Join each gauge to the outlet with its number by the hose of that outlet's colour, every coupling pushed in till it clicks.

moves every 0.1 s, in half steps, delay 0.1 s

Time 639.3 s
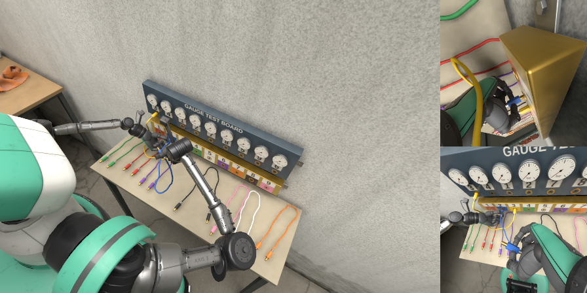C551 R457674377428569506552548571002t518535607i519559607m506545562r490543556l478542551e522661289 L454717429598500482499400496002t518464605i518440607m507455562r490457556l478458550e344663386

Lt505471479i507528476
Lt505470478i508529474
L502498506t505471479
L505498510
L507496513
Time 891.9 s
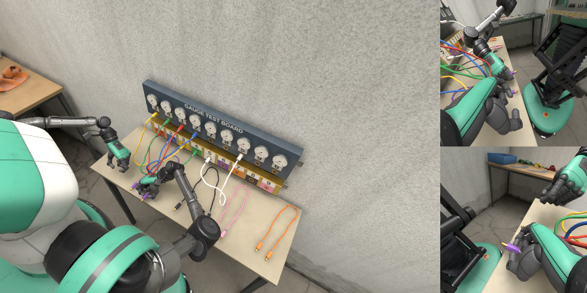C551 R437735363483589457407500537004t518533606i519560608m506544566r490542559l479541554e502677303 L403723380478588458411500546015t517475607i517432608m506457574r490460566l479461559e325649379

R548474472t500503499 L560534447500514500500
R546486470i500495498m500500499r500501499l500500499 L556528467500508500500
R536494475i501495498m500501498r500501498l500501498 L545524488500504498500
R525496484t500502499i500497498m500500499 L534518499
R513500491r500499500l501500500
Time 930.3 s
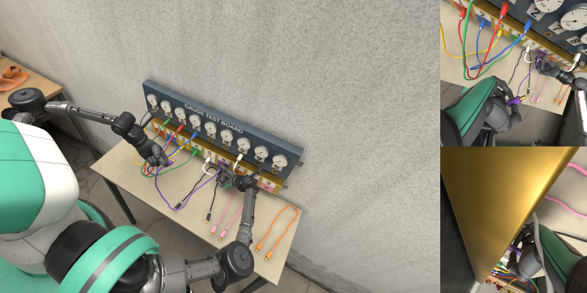C551 R517717396431502572502600500004t517533606i518559609m506544566r490542558l479541553e522667283 L465674362563547438501420441003t519465606i518440607m507455563r490457556l478458551e351634392

R500496504490500505500r499501499l500501499
R502496504490500505500m500500498r500501498l500501498
R502496506490500505500
R504498506492500503500t502508497i502491495
R504498506t502509497i502490495
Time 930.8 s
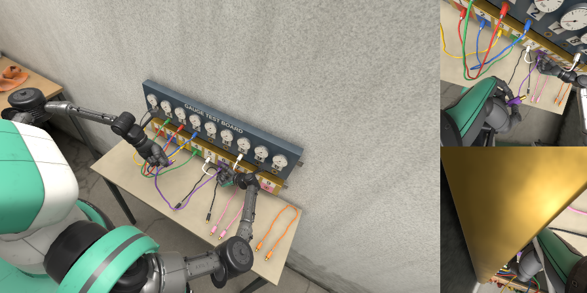C551 R517717397431504572498600493003t516533606i518559609m506544564r490543557l478542551e521666287 L465673362563547438501420441003t519465606i518440607m507455563r490457556l478458551e351634392

R505498508t502510496i502489494m500501499
R505498508t503511495 Lt500490495i502511494
R505498508500500500500t503512495i502487493
Rr499500499
L500500502
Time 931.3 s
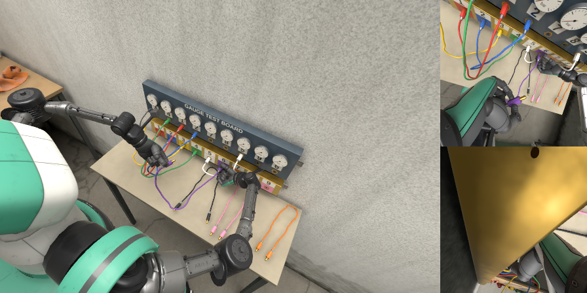C551 R517717397431504572498600492003t515534606i518559609m506545563r490543556l478542551e521666288 L465673362563547438501420440003t519465606i518440607m507455563r490457556l478458551e351634392

hold
hold
hold
hold
hold
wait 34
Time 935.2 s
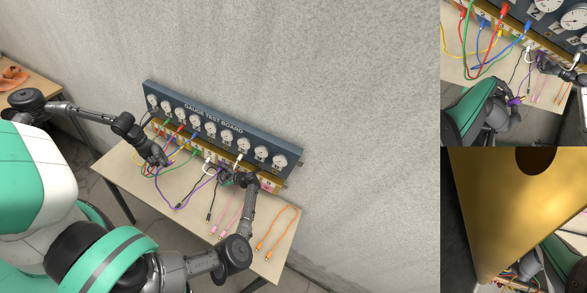C551 R517717397431504572498600492003t515535606i518559609m506545563r489543556l478542551e521666288 L465673362563547438501420440003t518465606i518440607m507455563r490457556l478458551e351634392

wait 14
R503498508
R501498510
R501500510
R505502508
R506502505
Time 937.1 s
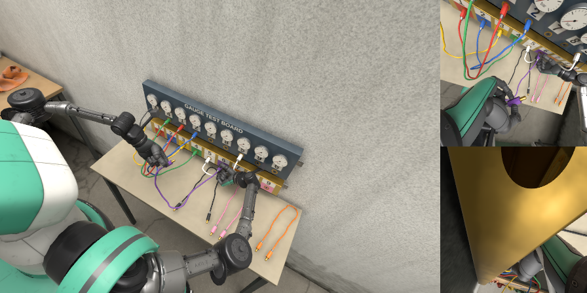C551 R517717398431504572498600492002t514535606i518559609m506545563r489543556l478542551e520666288 L465673362563547438501420440003t518465606i518440607m507455563r490457556l478458551e351634392

R508500503
R508498503
R508496503
R506494505
R504494506
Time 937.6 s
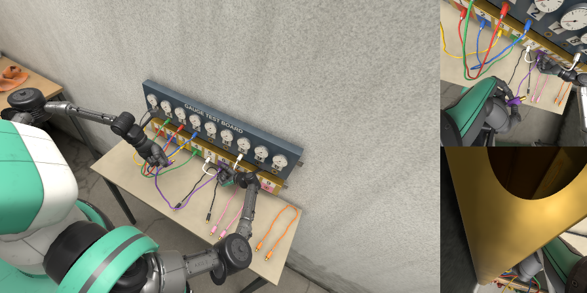C551 R517717397431504572498600492002t514535606i518559609m506545563r489543556l478542551e521666288 L465673362563547438501420440003t518465606i518440607m507455563r490457556l478458551e351634392

R503496508
R503498508
hold
hold
hold
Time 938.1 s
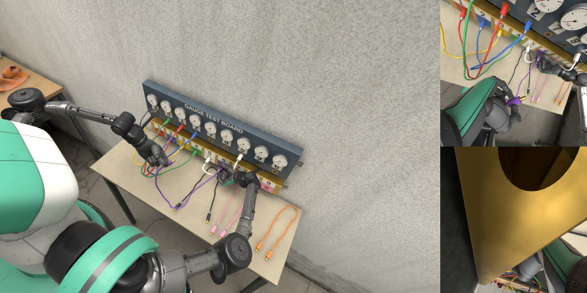C551 R517717398431504572498600492002t515535606i518559609m506545563r489543556l478542551e520666289 L465673362563547438501420441003t518465606i518440607m507455563r490457556l478458551e351634392

Lt500490496i502511493
hold
hold
hold
hold
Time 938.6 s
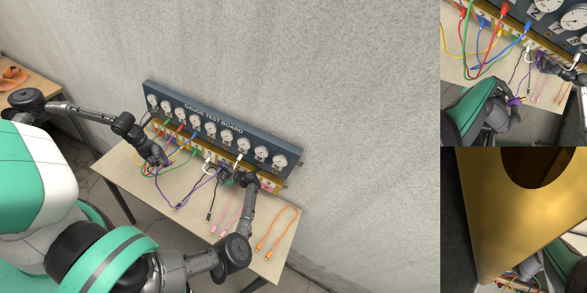C551 R517717398431504572498600492002t515535606i518559609m506545563r489543556l478542551e520666289 L465673362563547438501420441003t518466606i518440607m507455563r490457556l478458551e351634392

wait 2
R500500502504504498500t504511495i503487492
R500500500510508495500t504508496i502490493m500499501r500500501l500500501
R500500500511512493500t503500499i500499497m500499505r501497503l501498503
R498500498511512493500t501493501i498506498m500497508r501497506l501497505
R498500496t501491502i498509499m500500507r500499505l500499504
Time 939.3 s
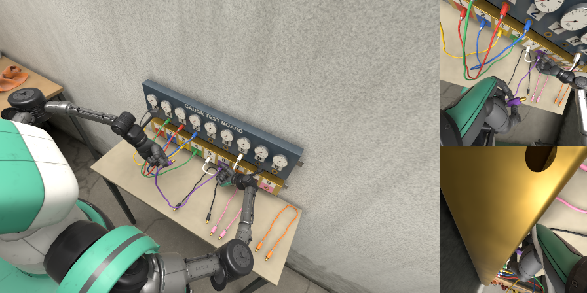C551 R517717398437502577502600499005t517533606i519562608m506543568r490540559l479540554e522667283 L465674362563547438501420441003t518466606i518440607m507455563r490457556l478458551e351634392

R498500494t500491503i498508500m500500506r500500504l500500503
R498498494t500497500i498506500m500501505
R493500493r500500502l500500502
R489500487m500500503r500500502
R488500481r500500502l500500502
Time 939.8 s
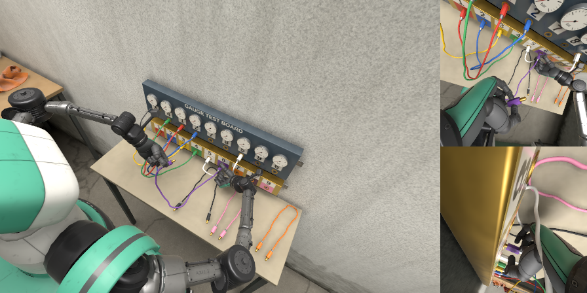C551 R516718395437501578502600500016t517525607i517570607m506544575r490540565l478540558e522668280 L465674362563547438501420441003t518466606i518440607m507455563r490457556l478458551e351634392

R488498475r500500502l501500501
R488498477m500500499l501500501
R491500485i500499500
hold
Ri500498500
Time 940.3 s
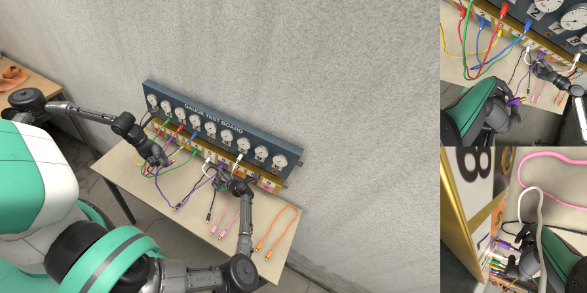C551 R514718391437501578502600500016t517525607i517569607m506544575r490540566l479539559e524667274 L465674362563547438501420441003t518466606i518440607m507455563r490457556l478458551e351634392

hold
hold
R500498500
Ri500499501
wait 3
Rt501505500i501494500
Ri501494499 Lt501489494i502511494
Ri501494499
Rt500502500i500494500
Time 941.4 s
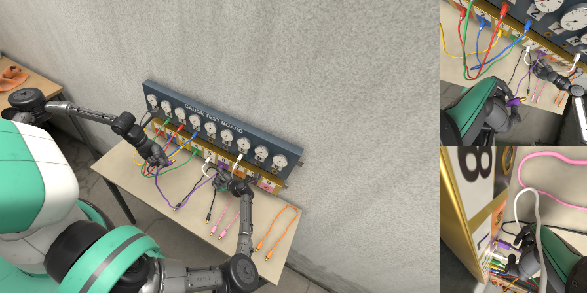C551 R514717392437501578502600500008t518530607i518562608m506543575r490540566l479539559e524667275 L465674362563547438501420441003t518466606i518440607m507455563r490457556l478458551e351634392

Ri500495500
Rt500502500i501495500
Rt500504500
Rt500504500i500500499
Rt500504500
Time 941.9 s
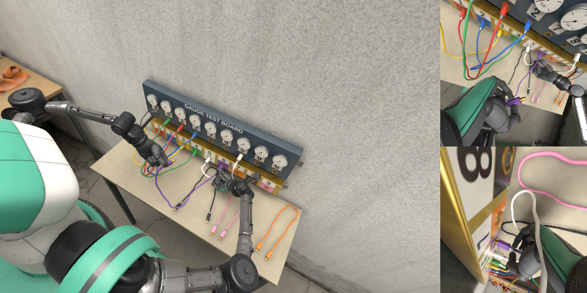C551 R514717392437502578502600500001t518534607i519556608m506543575r490540566l479539559e524667275 L465674362563547438501420441003t518466606i518440607m507455563r490457556l478458551e351634392

Rt500504500
Rt500501499
Rt501511493i502488494m500500498r500500499l500500499
Rt503522483i505477484m500500497r500500497l500500497
Rt506530474i508472475m500500497
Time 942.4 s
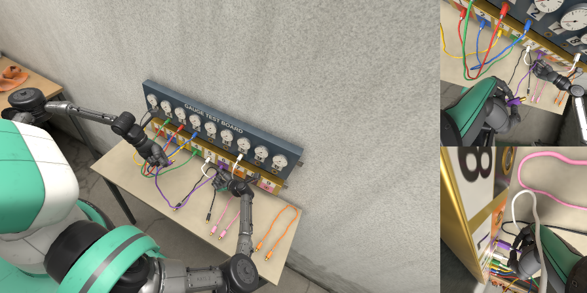C551 R514717392437502578502600500000t517538605i519555607m506543573r490540565l479540558e524667275 L465674362563547438501420441003t518466606i518440607m507455563r490457556l478458551e351634392

Ri507473476m500500497r500500497l501500497
Rm500500497r500500497
Rt505526479i507474480m500500497r500500497l501501498
Rt504523483i505476483m500500497r500500497l500500498
Rt503520486i504479486m500500497r500500497l500500498
